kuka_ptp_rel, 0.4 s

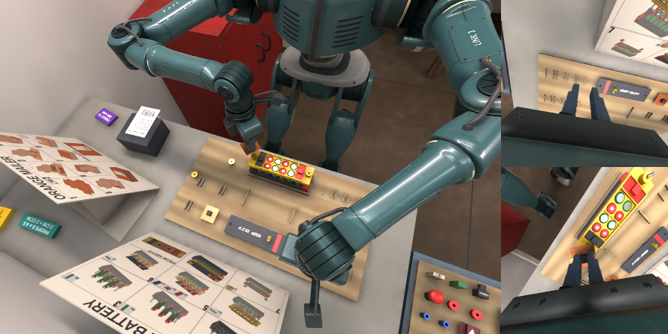R joints 85 38 -85 122 -96 90 -56, 370 -95 140, 5 5 -100, 64 76 8, 13. L joints 101 15 -114 55 -69 79 35, 603 133 143, 0 0 -100, -1 -100 0, 22. Torso joints 398. Base. Camera 663 97 701, -37 -26 -89, -38 92 -11

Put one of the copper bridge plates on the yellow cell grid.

R: PTP_REL {A1 0.09, A2 -15.88, A3 -2.06, A4 -9.60, A5 -3.96, A6 -2.77, A7 -24.59}
R: GRIP(0.0)
